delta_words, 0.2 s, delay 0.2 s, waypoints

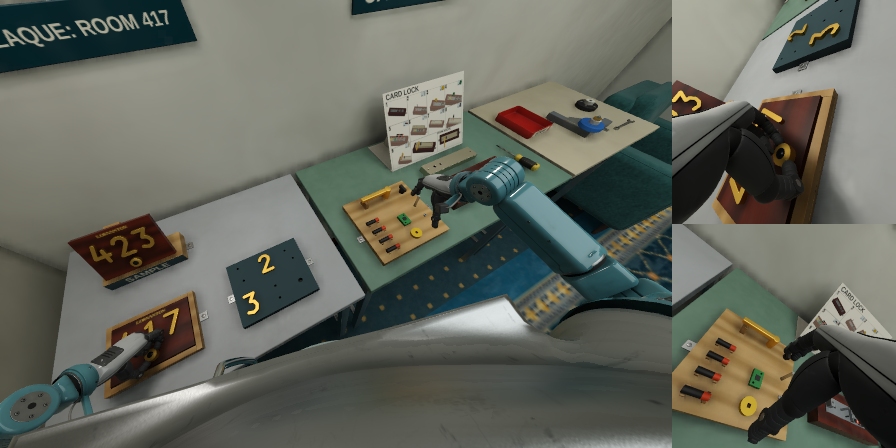R 248 487 393, 0 100 0, -25 0 97, 96, tips 15 -12 123, 21 106 124, 4 106 125. L -459 656 50, 1 100 0, -22 1 -98, 13, tips 16 -26 107, 18 -65 107, 7 -44 71. Base. Camera 676, 0 82 57, 100 0 0

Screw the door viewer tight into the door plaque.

R right 0 L left 2 up 1 ccw 8 close 13t501494498i501506498m500500495 B500500500
